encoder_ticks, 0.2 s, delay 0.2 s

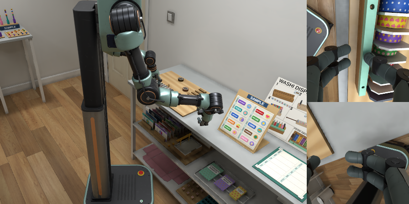R joints 11 -4 73 28 -88 82, 458 -86 85, -6 53 -85, 10 -84 -53, 41, tips 0 -66 145, 12 -8 133, -12 -8 133. L joints -40 5 118 -4 -68 -139, 235 287 65, 18 13 -97, 79 57 23, 19, tips 0 17 145, 12 -18 147, -12 -18 147. Torso joints 904. Base. Camera 113 -1221 943, 6 84 -55, 100 -5 4
2173,2005,2883,2369,1046,2986,41,0,-66,145,12,-8,133,-12,-8,133,1596,2110,3388,1998,1277,463,19,0,17,145,12,-18,147,-12,-18,147,904,0,0,2048

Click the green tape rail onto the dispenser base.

2175,2005,2880,2368,1046,2986,39,0,-65,145,12,-9,133,-12,-8,132,1605,2120,3380,2014,1269,462,26,0,24,147,12,-19,147,-12,-19,147,904,0,0,2048
